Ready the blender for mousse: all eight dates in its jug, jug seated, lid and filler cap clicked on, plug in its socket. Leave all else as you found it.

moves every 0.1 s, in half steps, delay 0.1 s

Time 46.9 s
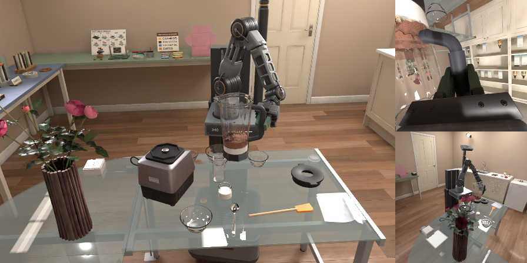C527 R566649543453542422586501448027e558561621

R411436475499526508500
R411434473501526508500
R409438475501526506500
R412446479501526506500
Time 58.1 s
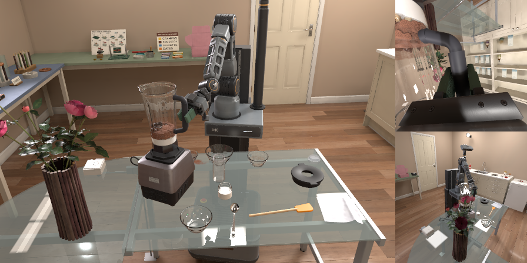C527 R486634535443541429579503439027e537558630

hold
hold
hold
hold
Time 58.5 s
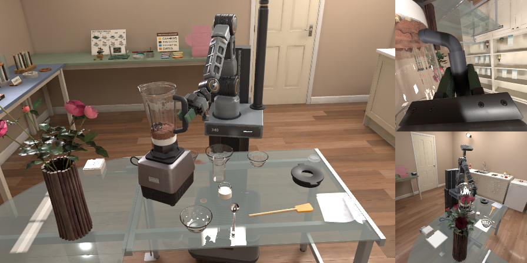C527 R486634535443541429579503439027e537558630

hold
hold
hold
hold
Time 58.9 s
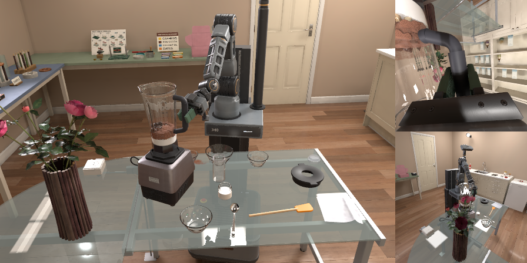C527 R486634535443541429579503439027e537558630

R500498500
R499498496
R499504492
R499508492
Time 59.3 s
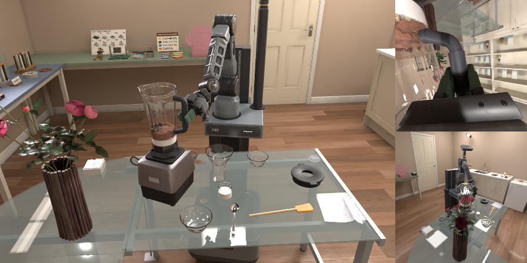C527 R486634534443541429579503439027e537558630

R500510498
R500506502
hold
hold
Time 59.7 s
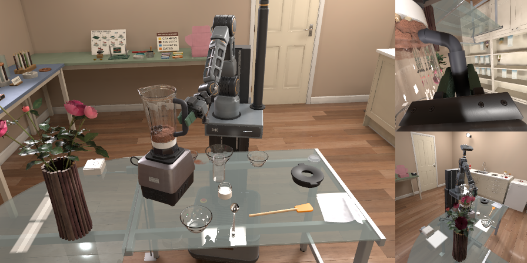C527 R486636533443541428579503439027e536558627

hold
hold
hold
R499494504
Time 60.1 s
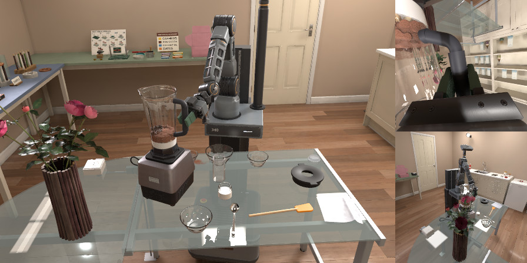C527 R486636533443541428579503439027e536558627

hold
hold
R498496502
hold
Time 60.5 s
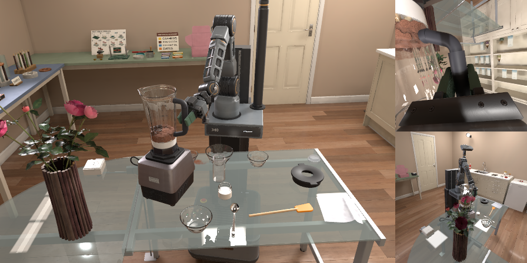C527 R486636533443541428579503439027e536558627

hold
hold
hold
R501500504
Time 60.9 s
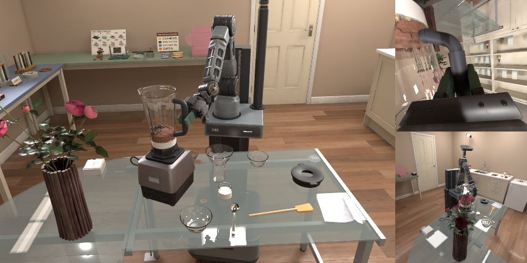C527 R486636533443541428579503439027e536558627

R501504504
R500506502
R498506502
R498506502
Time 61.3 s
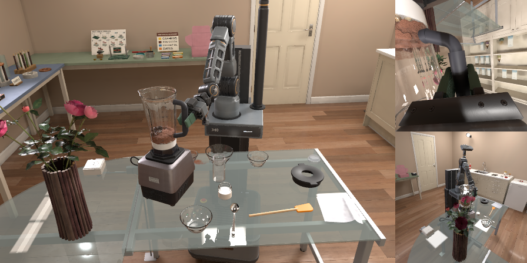C527 R486638533443541428579503439027e536558626

R499506504
R500504502
R501508504
R498510502
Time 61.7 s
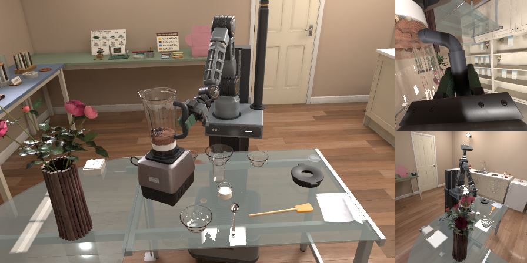C527 R486640533443540428579504439027e535559624

R500496502503500506500
R496494501
hold
hold
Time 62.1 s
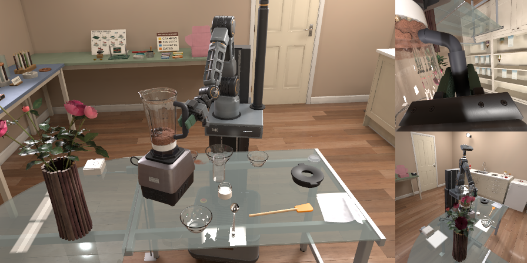C527 R486640533443540428579504439027e535559624

hold
hold
hold
hold
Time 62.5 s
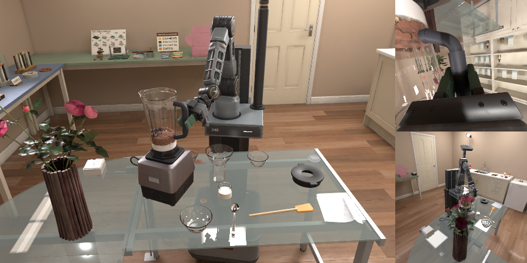C527 R486640533443540428579504439027e535559624

hold
hold
hold
hold
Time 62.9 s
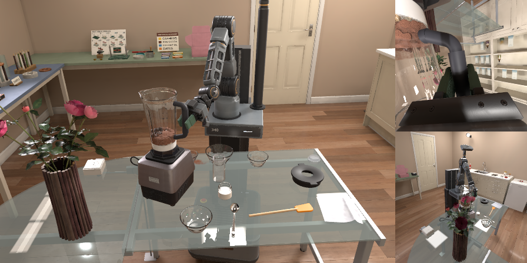C527 R486640533443540428579504439027e535559624

R499500504
R499502504
hold
R496504503
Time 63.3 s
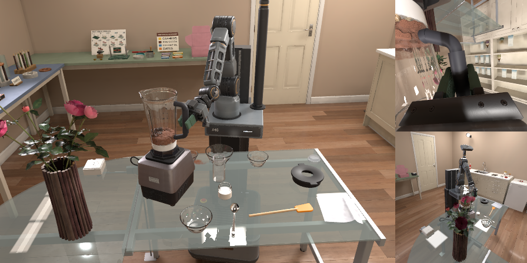C527 R487640533443539428579504439027e535559624

hold
hold
hold
R500496502503500508500
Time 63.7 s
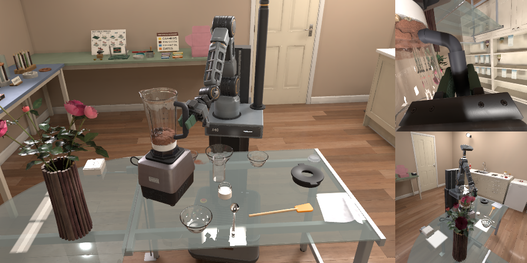C527 R487640533442539428579504439027e535559624

hold
hold
hold
R498496502503500508517
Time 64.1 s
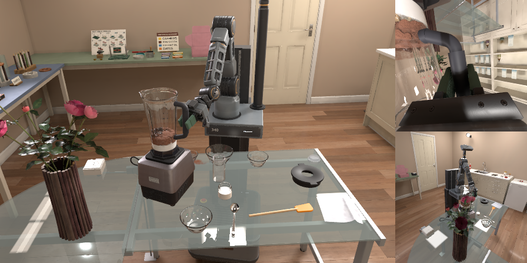C527 R487640533442539428579504439027e535559624

R498500500500500500500
hold
hold
hold
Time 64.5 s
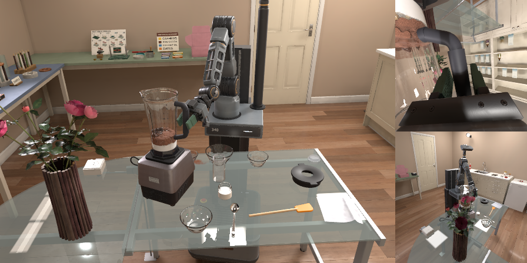C527 R486639533443539428579503439044e535559624

hold
hold
hold
hold
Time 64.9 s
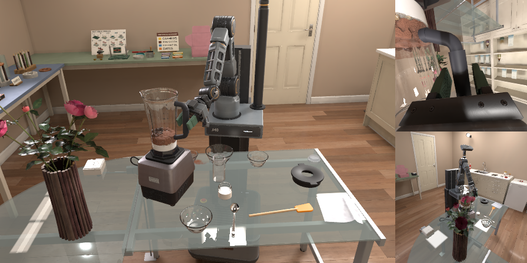C527 R486640533442539428579504439044e535559624

hold
R502500500502500498500
hold
R502500498500498498500
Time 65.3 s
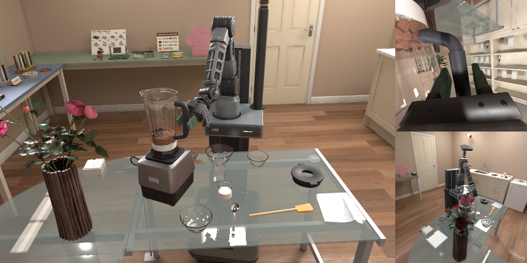C527 R487640533443540428579504439044e535559624

hold
R500500500500500500500
hold
R500500500
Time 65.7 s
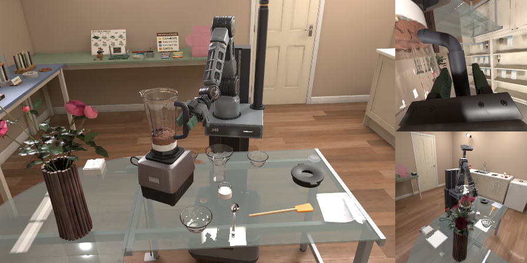C527 R487640533443540428579504439044e535559624

hold
hold
hold
hold
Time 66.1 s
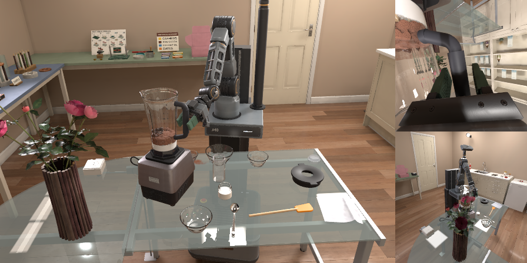C527 R487640533443540428579504439044e535559624

R500500502
R501500508
R506498513
R516494524
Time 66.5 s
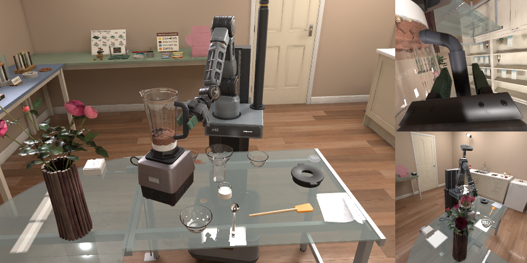C527 R487640534443540428579504439044e535559624

R527490530500502498500
R540496536501506494500
R552508535500512490500
R563530527502518486500
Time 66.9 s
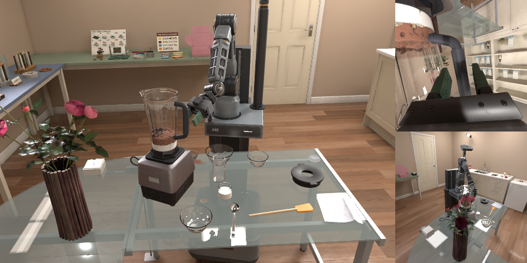C527 R495640541442542431577500436044e539557632

R570546520501522482500
R575554515503526477500
R579554512502528475534
R580554510502528475500
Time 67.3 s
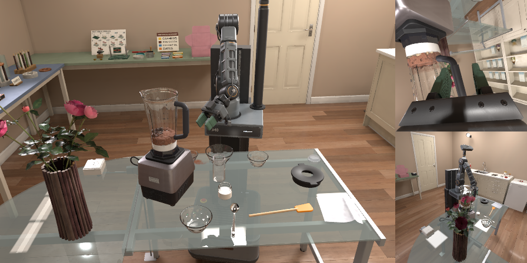C527 R509649544438551440565492425044e540558629

R580552508503528477500
R580550508501528478500
R584550509500528476500
R586550509502528473500
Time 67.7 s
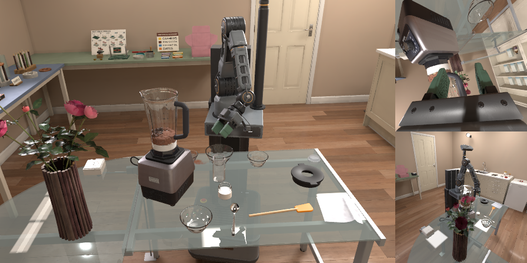C527 R526659546437562453547483413058e545560620

R588550507502528473500
R588550507502528473500
R590550506502528473500
R588548507502528475500
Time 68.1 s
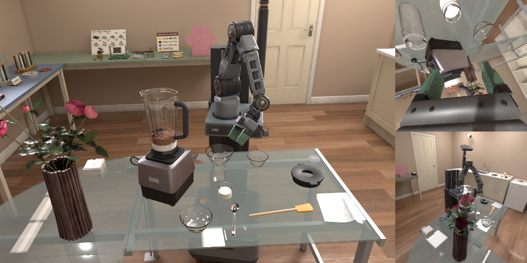C527 R545670548441574467525477406078e553564611

R586546507500528476500
R588548507500528476500
R590548504502528473500
R594550504502530473500
